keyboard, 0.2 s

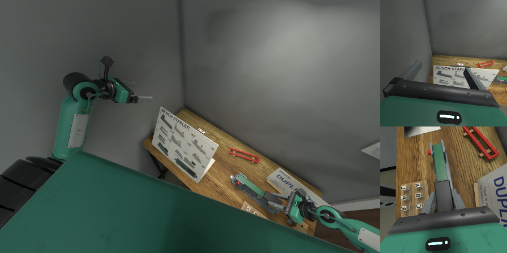R 412 741 106, -47 79 40, 65 0 76, 41. L -213 362 462, 53 57 63, 73 9 -68, 110. Base. Camera 836, 0 80 60, 100 0 0

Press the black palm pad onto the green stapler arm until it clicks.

R> f3 x39
